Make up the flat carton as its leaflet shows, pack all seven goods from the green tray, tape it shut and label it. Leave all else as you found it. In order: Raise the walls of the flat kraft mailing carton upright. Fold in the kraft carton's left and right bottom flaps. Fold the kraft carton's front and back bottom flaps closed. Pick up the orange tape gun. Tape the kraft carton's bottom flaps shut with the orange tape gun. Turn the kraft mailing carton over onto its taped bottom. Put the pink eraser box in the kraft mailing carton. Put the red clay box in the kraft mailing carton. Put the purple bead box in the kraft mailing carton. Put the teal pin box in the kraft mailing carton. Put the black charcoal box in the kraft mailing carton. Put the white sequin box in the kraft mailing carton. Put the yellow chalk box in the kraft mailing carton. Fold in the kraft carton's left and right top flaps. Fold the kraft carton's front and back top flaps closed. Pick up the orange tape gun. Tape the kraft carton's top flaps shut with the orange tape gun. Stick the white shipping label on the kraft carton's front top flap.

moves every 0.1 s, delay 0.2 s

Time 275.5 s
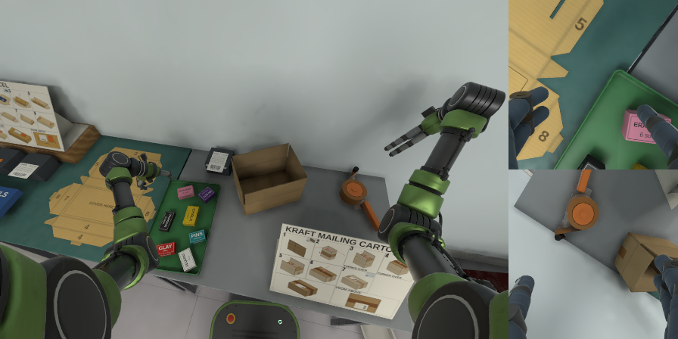C554 R623636380464592513424479438126t500425646i512574647m488574647e594628298 L393702381491597523594500534096t500557646i512444647m488444647e425645286

B495469495
B497481497
R494497500
hold
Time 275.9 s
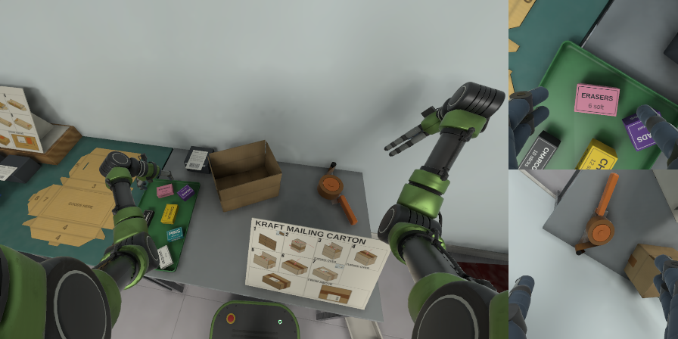C554 R622637380464592513424479438126t500425646i512574647m488574647e589628300 L392702382491597523594501535096t500557646i512444647m488444647e421645287

hold
hold
hold
hold
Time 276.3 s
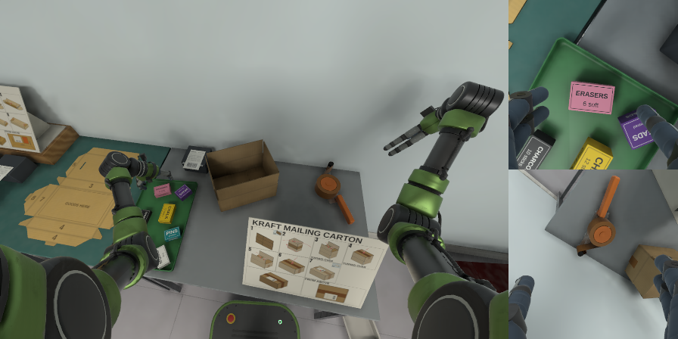C554 R623636380465593513424480438126t500425646i512574647m488574647e592628299 L393703382492597523594500535096t500557646i512444647m488444647e423644287

hold
hold
hold
L497513499500501500500t500498500i500501500m500502500
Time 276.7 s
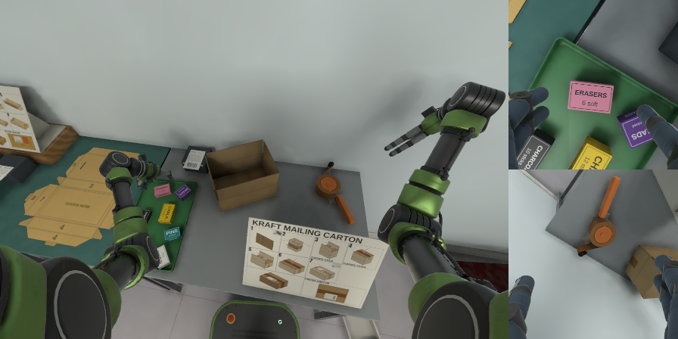C554 R623636380464592513424480438126t500425646i512574647m488574647e591628299 L393702381491597523594500534096t500557646i512444647m488444647e422645287

L497525498t500495500i500504500m500505500
L497535497500502500500m500505500
L497538497t500495500i500504500m500505500
L498535498t500495500i500504500m500505500
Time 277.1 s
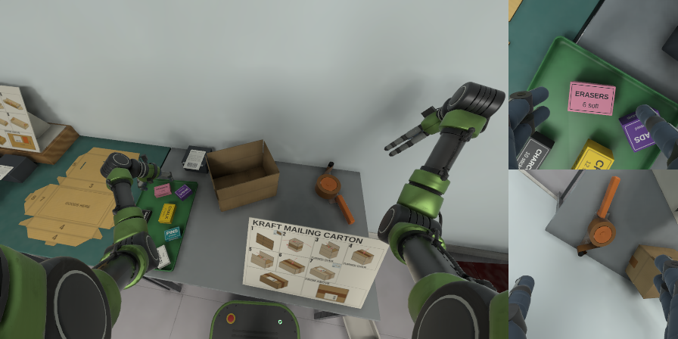C554 R623636380464593513424480438126t500425646i512574647m488574647e592628299 L393705381491597523594500534094t500556646i512445647m488445646e423644287

L499530498t500495500i500504500m500505500
L499520498t500495500i500504500m500505500
L500510498t500495500i500505500m500505500
Lt500495500i500505500m500505500
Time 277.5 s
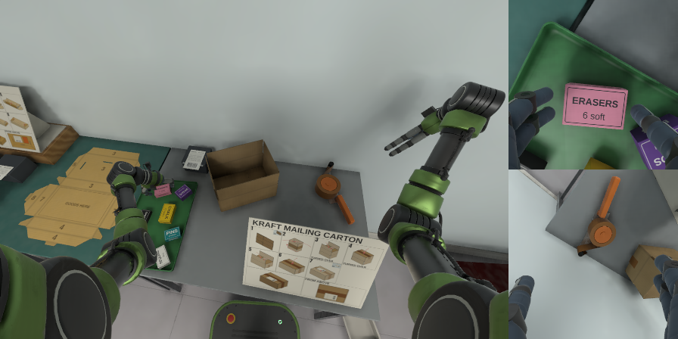C554 R623636380464592513424480438126t500425646i512574647m488574647e591628299 L392717381492597523595500533082t500549645i512449647m488451646e421643289

Lt500495500i500505500m500505500
Lt500495500i500505500m500505500
Lt500495500i500505500m500505500
Lt500501500i500505500m500501500
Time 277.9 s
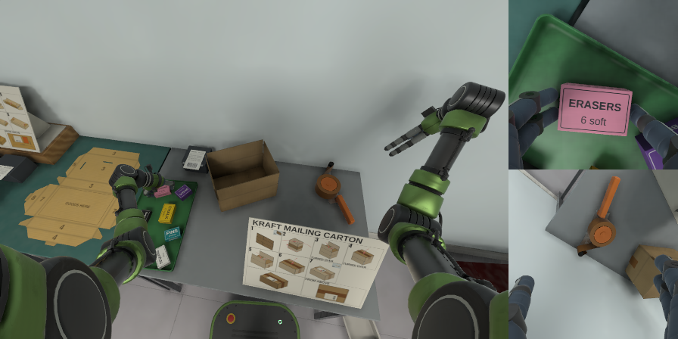C554 R623636380464592513424480438126t500425646i512574647m488574647e592628299 L392720381492597523595500533071t500544645i512455647m488457646e421643289

Lt500501500i500505500
Lt500497500i500501500m500502500
L500497499t500491499i500503500m500505500
L501483500t500487498i500505499m500508499
L503467500i500507499
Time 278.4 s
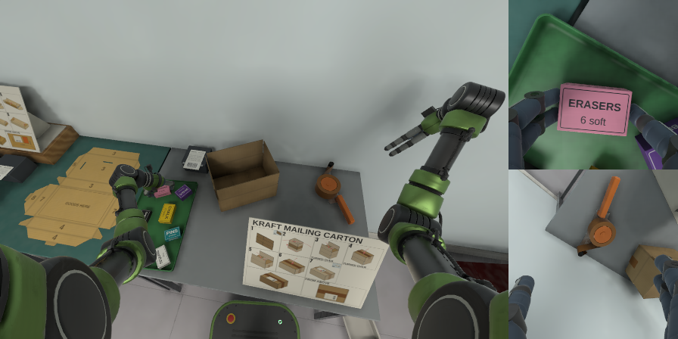C554 R623636380464592513424480438126t500425646i512574647m488574647e592628299 L392720381492597523595500533067t500542646i512458647m488458647e421643289

L511451502500500499500t500489499i500509499m500510499
L520442502t500490499
L532436505500500498500
L543435506
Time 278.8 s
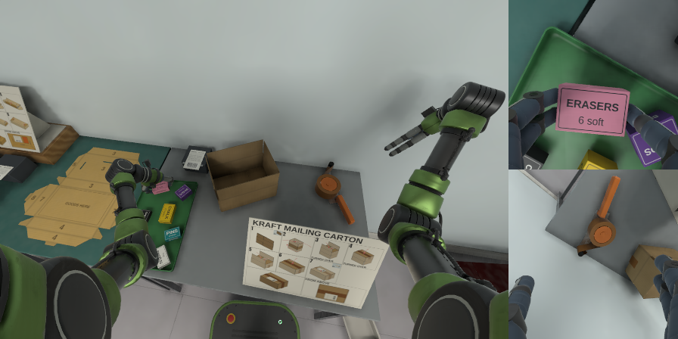C554 R623636380464593513424480438126t500425646i512574647m488574647e592628299 L395707382492597523594500533065t500540645i512458647m488458646e423645287

L551436507500500498500
L557437508
L561440508500500498500
L565443508
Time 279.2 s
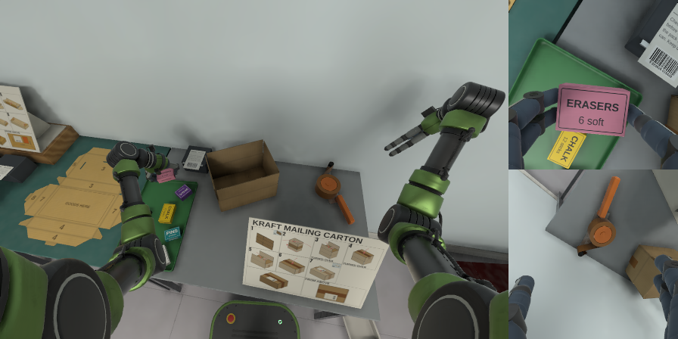C554 R623636380464593513424480438126t500425646i512574647m488574647e591628299 L407689384494597523594499533065t500540645i512458647m488458646e427646286

L568448508501500498500
L571454509
L575462509
L578469510500500500500
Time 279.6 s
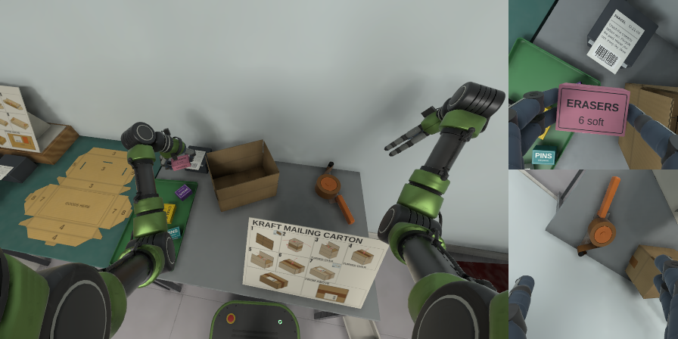C554 R623636380464593513424480438126t500425646i512574647m488574647e591628299 L431670388495597523594497533065t500540645i512458647m488458646e435646289

L581478511
L583486511500500501500
L583496510
L582504510500501501500
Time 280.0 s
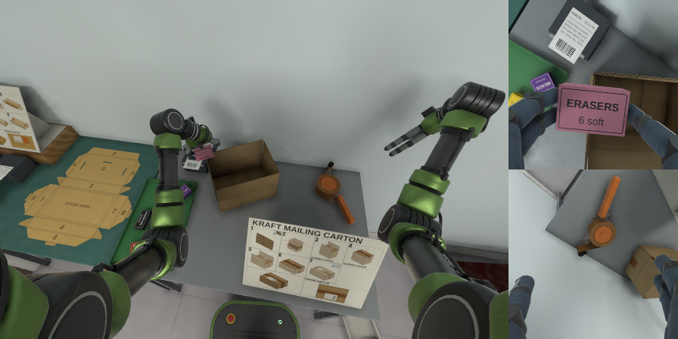C554 R623636380464593513424480438126t500425646i512574647m488574647e591628299 L456662391494597523594498533065t500540645i512458647m488458646e444644294

L576517510500501501500
L567530510
L552547509501500501500
L538562508
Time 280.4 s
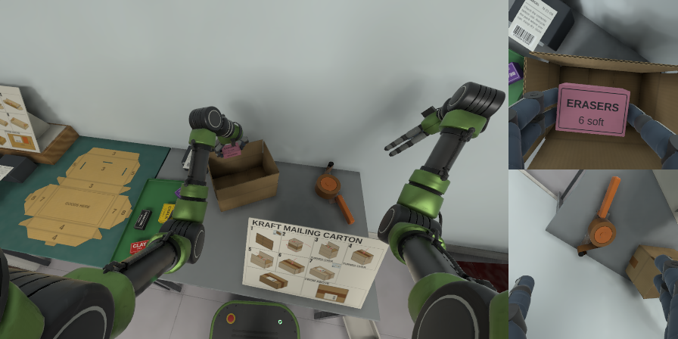C554 R623636380464592513424480438126t500425646i512574647m488574647e591628299 L479664395493597522595499533065t500540645i512458647m488458646e452642297

L525573507
L517579506
L512578505
L510574504
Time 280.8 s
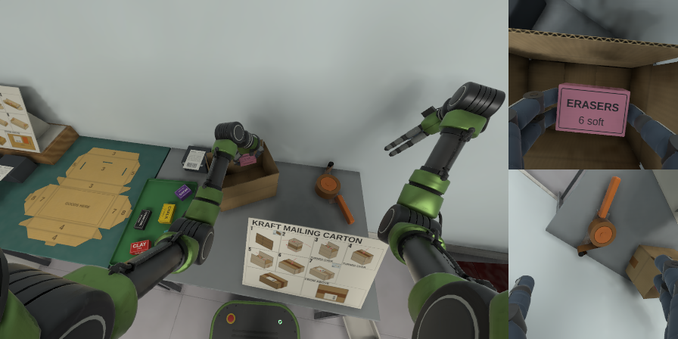C554 R623636380464592513424480438126t500425646i512574647m488574647e591628299 L492687399492597523594500533065t500540645i512458647m488458646e458641297

L506563503
L503553502
L499544500
L498535499
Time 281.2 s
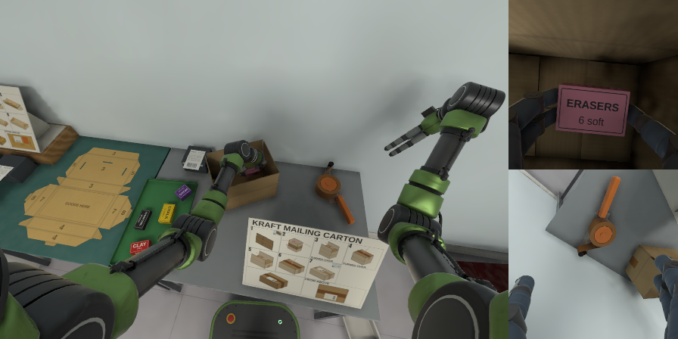C554 R623636380464592513424480438126t500425646i512574647m488574647e591628299 L496707400492597523595500533065t500540645i512458647m488458646e460640298

L498523498
hold
L499503499500500500500
hold
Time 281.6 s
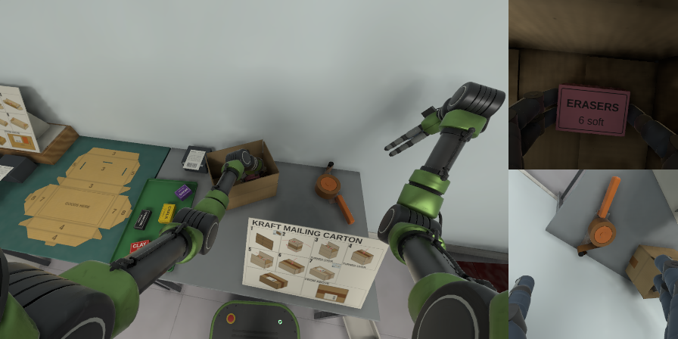C554 R623636380464592513424480438126t500425646i512574647m488574647e591628299 L496718400492597523595500533065t500540645i512458647m488458646e461637302

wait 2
Lt500495500i500504500m500505500
L499495499t500500501i500501500m500501500
L498480499t500501500i500498500m500498500
L497462498t500502500i500497500m500497500
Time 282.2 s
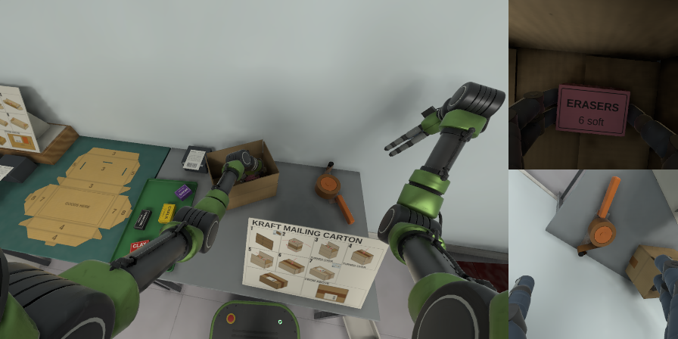C554 R623636380464592513424480438126t500425646i512574647m488574647e591628299 L496719400492597523595500533066t500541645i512458647m488458646e461636302

L494444496t500503499i500496500m500496500
L490432494t500509500i500492500m500493500
L485423491t500508500i500495500m500495500
L481417489t500505500
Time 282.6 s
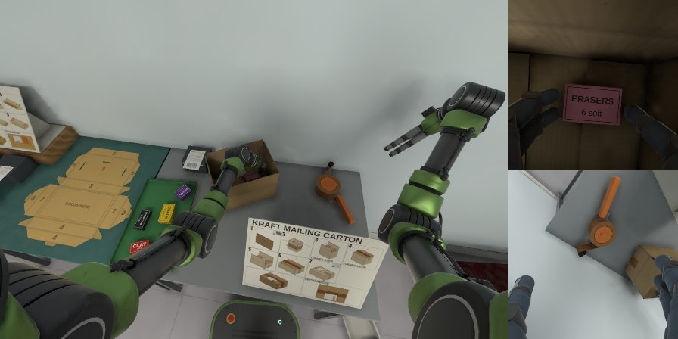C554 R623636380464592513424479438126t500425646i512574647m488574647e591628299 L495709400492597523595500532070t500543645i512456647m488456646e460639299

L476416486500498500500
L470422481499495499500
L458436472499489498500
L447452463498484497500
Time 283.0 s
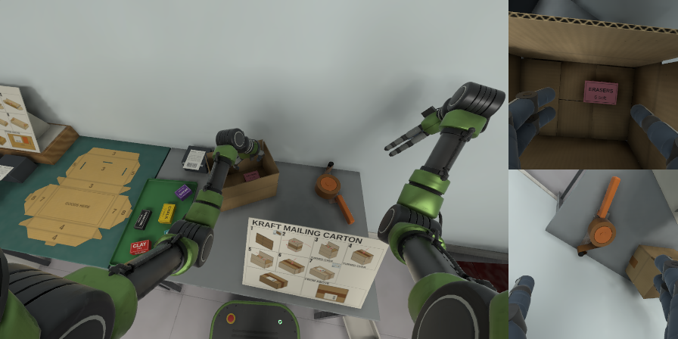C554 R623636380464592513424479438126t500425646i512574647m488574647e591628299 L490684398492597524594500533082t500550645i512451647m488451647e457642295

L436471455498478497500
L429485449498474497500
L426498446498472497500
L425507445498471497500
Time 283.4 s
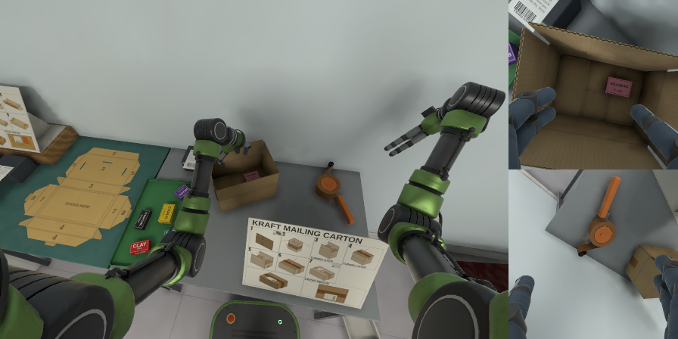C554 R623636380464592513424479438126t500425646i512574647m488574647e591628299 L475667387492597522589497546082t500550645i512451647m488451646e452647288

L426515444498470497500
L427521445497470498500
L429527445497470498500
L430531445497470499500
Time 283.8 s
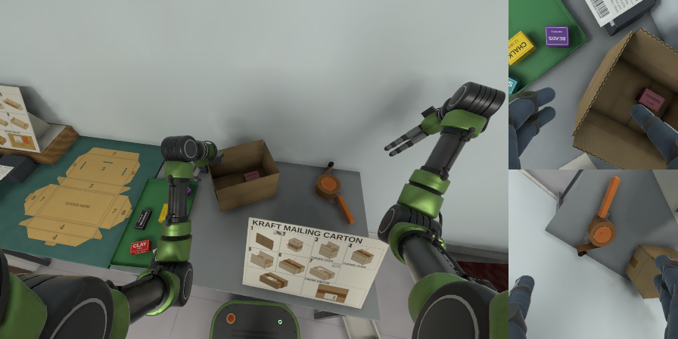C554 R623636380464592513424479438126t500425646i512574647m488574647e591628299 L452667370490598517570495571082t500550645i512451647m488451646e445653271

L431534445497470500500
L432536446497471502500
L434537447498471503500
L436537448498472503500
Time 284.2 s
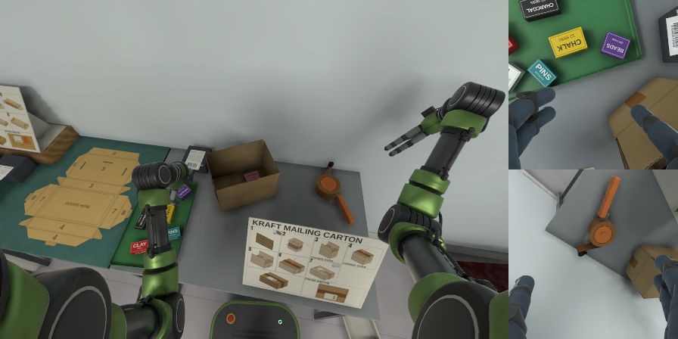C554 R623636380464592513424480438126t500425646i512574647m488574647e591628300 L430676353487599510543496590082t500550645i512451647m488451646e444656253

L438536449498473504500
L441535450498474504500
L446533453499476505500
L451531456499478505500
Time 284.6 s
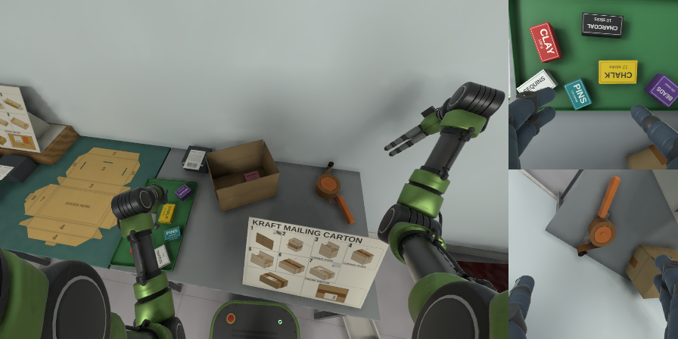C554 R623636380464592513424480438126t500425646i512574647m488574647e591628300 L410688336483599503513499599082t500550645i512451647m488451646e448656240

L456528460499480505500
L462524465499483505500
L473517476500488504500
hold
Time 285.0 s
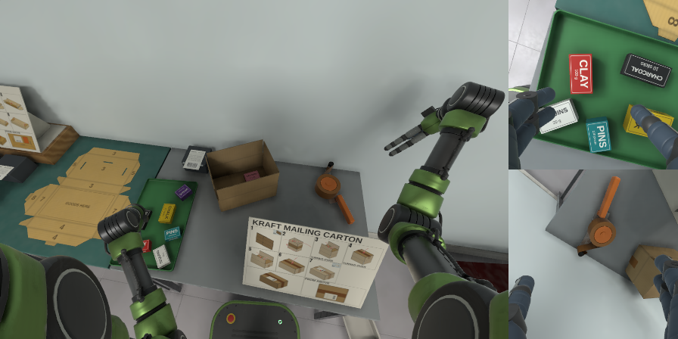C554 R623636380464592513424480438126t500425646i512574647m488574647e591628300 L392698320479598496485500599082t500550645i512451647m488451646e455655234

hold
hold
hold
hold
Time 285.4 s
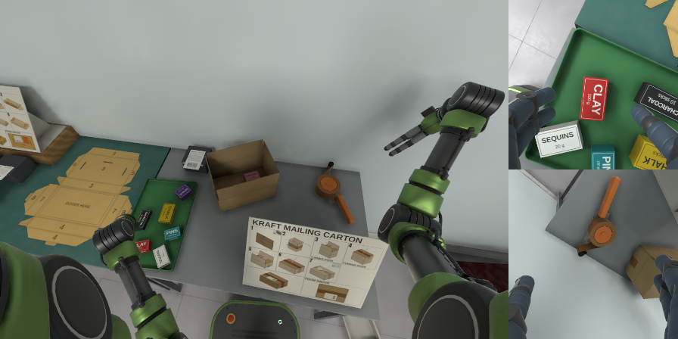C554 R623636380464592513424480438126t500425646i512574647m488574647e591628300 L387702316476597495477500597082t500550645i512451647m488451646e456655233

hold
hold
L499500499
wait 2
L500513500500501500500t500490500i500508500m500509500
L500525501500502500500t500487500i500512500m500512500
L501536501t500488500i500512500m500512500
L500539501500502499500t500497500i500502500m500502500
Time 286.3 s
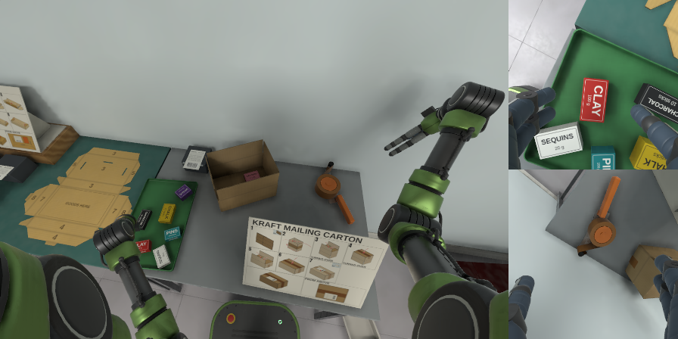C554 R623636380464592513424480438126t500425646i512574647m488574647e591628300 L387702316476597495477500597080t500549645i512452647m488452647e456655233

L500536500t500494500i500504500m500505500
L500531500t500499500i500501500m500501500
L500520499t500495500i500505500m500505500
Lt500499500i500501500m500501500
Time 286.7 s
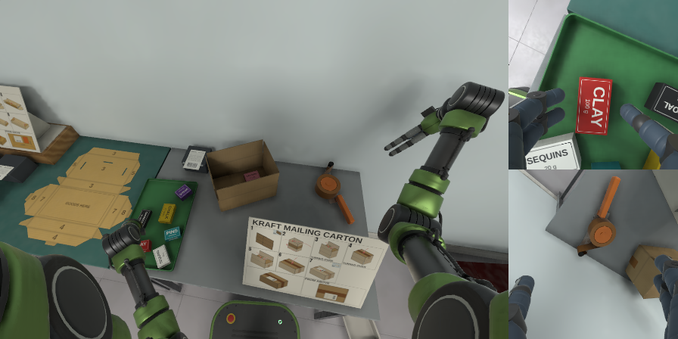C554 R623636380464592513424480438126t500425646i512574647m488574647e591628300 L387715317476597495479500598058t500537645i512462647m488462647e456655233

Lt500501500i500501500m500501500
Lt500502500
hold
hold
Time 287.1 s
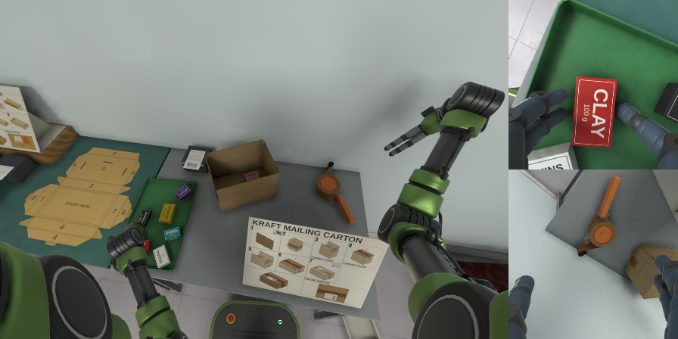C554 R623636380464592513424480438126t500425646i512574647m488574647e591628300 L387719317477597495479500598054t500536645i512464647m488465647e455655234

Lt500495500i500505500m500505500
hold
Li500505500m500505500
Lt500495500i500505500m500505500
Lt500495500i500506500m500505500
Lm500505500
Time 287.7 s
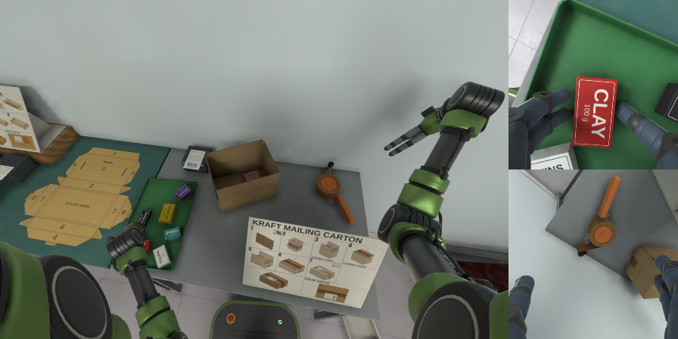C554 R623636380464592513424480438126t500425646i512574647m488574647e591628300 L387719317477597495479500598047t500532645i512468647m488469647e456655234

Lt500495500i500506500m500505500
Lt500501500i500506500m500505500
Lt500498499i500502499m500502499
Lt500494498i500504498m500504498
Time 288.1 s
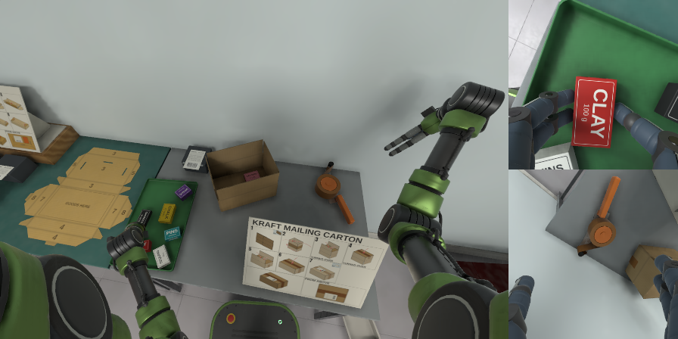C554 R623636380464592513424480438126t500425646i512574647m488574647e591628300 L387719317477597495479500598037t500528645i512474647m488474647e456655234

Lt500489497i500505498m500505498
Li500506498
L500491500i500507499m500506499
L501475501500501500500i500507498
L506459506500504500500
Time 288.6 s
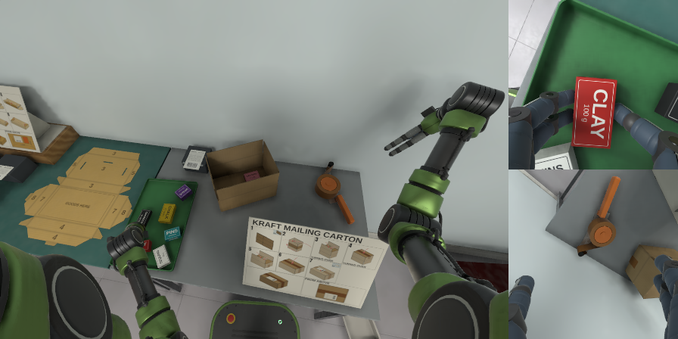C554 R623636380464592513424480438126t500425646i512574647m488574647e591628300 L387719316477597495479500598036t500527645i512474646m488474646e456655233

L514448514499508498500m500507498
L525444524499513497500
L535443535499518496500
L544445542499522495500
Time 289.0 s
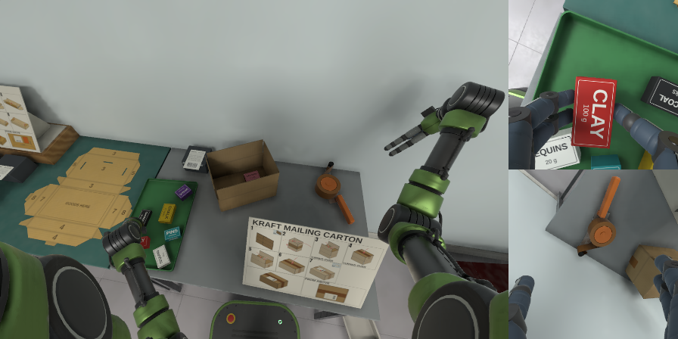C554 R623636380464592513424480438126t500425646i512574647m488574647e591628300 L389709318477597496483500599035t500527645i512474646m488474646e455655233

L550448547499525495500
L554451549499527495500
L558454550500529496500
L560457550501530497500
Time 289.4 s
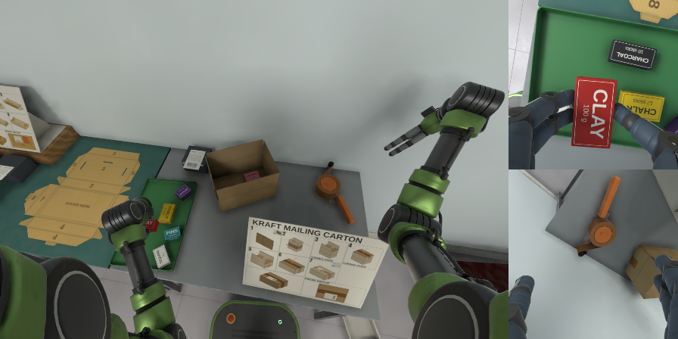C554 R623636380464592513424480438126t500425646i512574647m488574647e591628300 L401692331480598499505502600035t500527645i512474646m488475646e450656239

L562460551501530498500
L563462551501530498500
L564464551502530499500
L565467552502530499500
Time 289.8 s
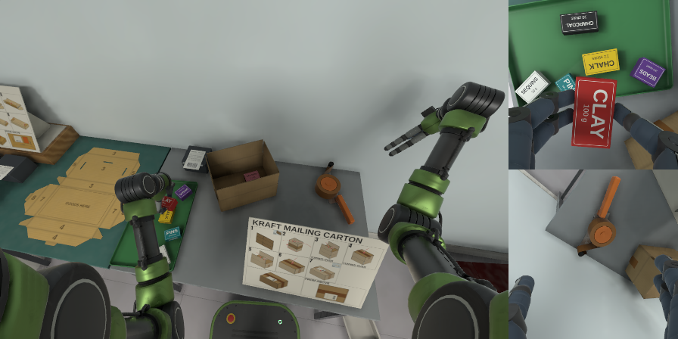C554 R623636380464593513424480438126t500425646i512574647m488574647e591628300 L423676349484599505540501592035t500527645i512474646m488475646e443656256

L566470552503531500500
L567475552503531500500
L568481552503531501500
L568490551503530501500
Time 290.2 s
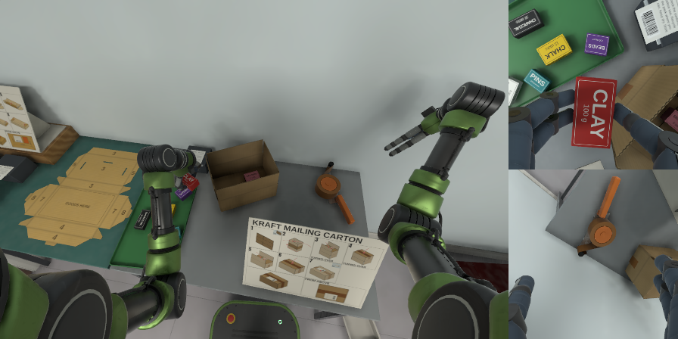C554 R623636380464593513424480438126t500425646i512574647m488574647e591628299 L441667364486598511565500576035t500527645i512474646m488475646e443654269

L566501550503529502500
L557517544504525501500
L544535535503520501500
L527555523503514500500
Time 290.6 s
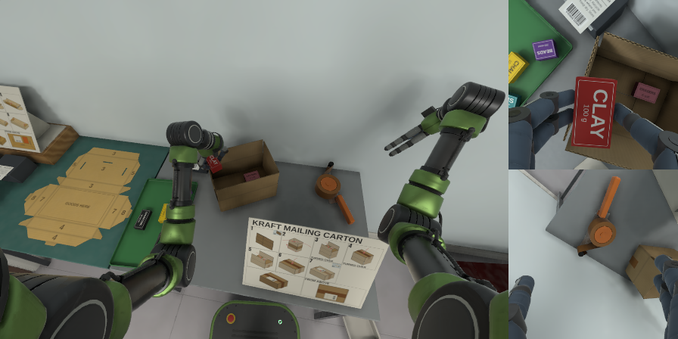C554 R623636380464593513424480438126t500425646i512574647m488574647e591628299 L465664383489598519588500547035t500527645i512474646m488475646e449647288

L511570513502508500500
L500580506
L494584501
L492581499
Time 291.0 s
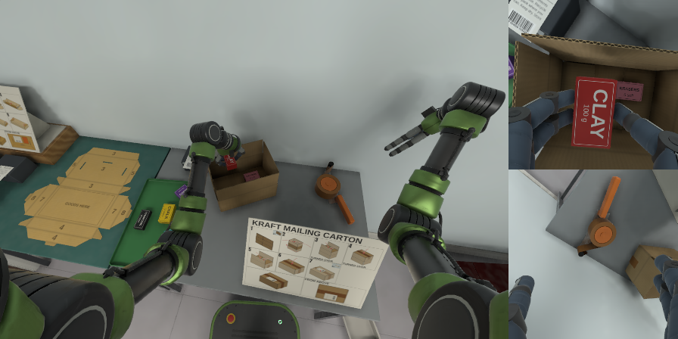C554 R623636380464592513424480438126t500425646i512574647m488574647e591628299 L474678391492597522594500534035t500527645i512474646m488475646e451646290

L493573498
L494562498
L496552498
L497538498
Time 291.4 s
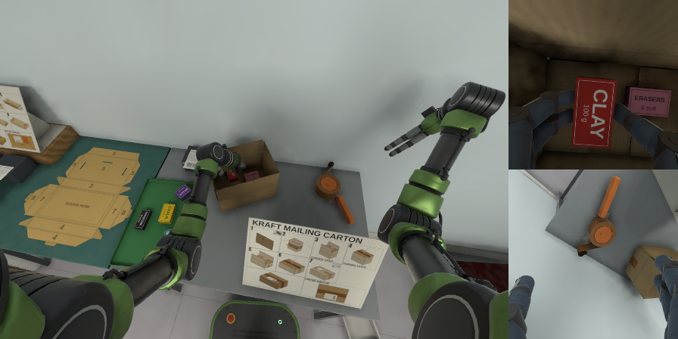C554 R623636380464592513424480438126t500425646i512574647m488574647e591628299 L473703392492597523595500532035t500527645i512474646m488475646e450647288

L498523498
hold
hold
hold
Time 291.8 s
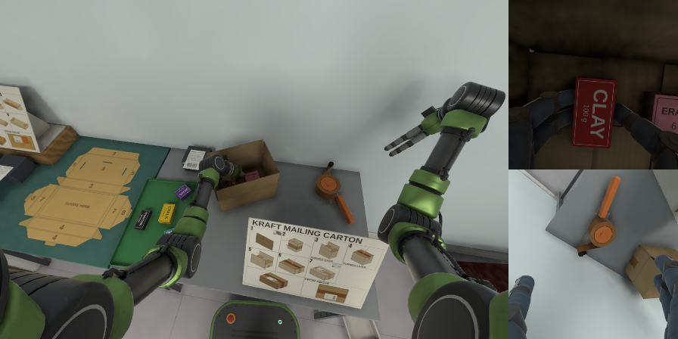C554 R623636380464592513424480438126t500425646i512574647m488574647e591628299 L472717392492597523594500533035t500527645i512474646m488475646e450646289

L499499499
Lt500494499i500505499m500505499
L499498499t500498500i500502500m500502500
L499494499t500501500i500499500m500499500
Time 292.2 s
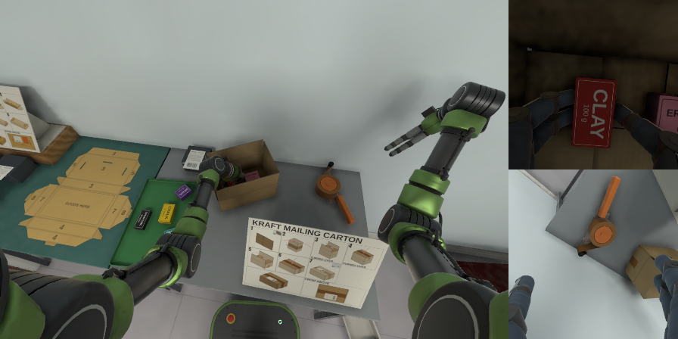C554 R623636380464592513424480438126t500425646i512574647m488574647e591628299 L472718392492597523594500533035t500527645i512474646m488475646e450646289

L500478499t500502500i500498500m500498500
L500458499t500503500i500497500m500497500
L502439499t500504500i500496500m500496500
L503427499t500512500i500487500m500487500
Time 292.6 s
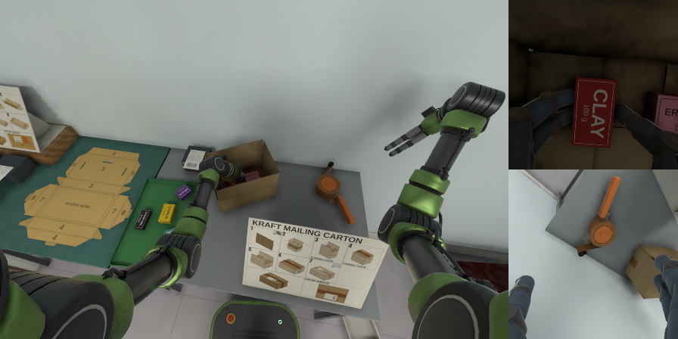C554 R623636380464592513424480438126t500425646i512574647m488574647e591628299 L472715392492597523594500533039t500529645i512473647m488473646e450647288

L504420498t500520500i500480500m500480500
L504417498t500519500i500480500m500480500
L496420496499498499500t500513500
L486427494498496498500
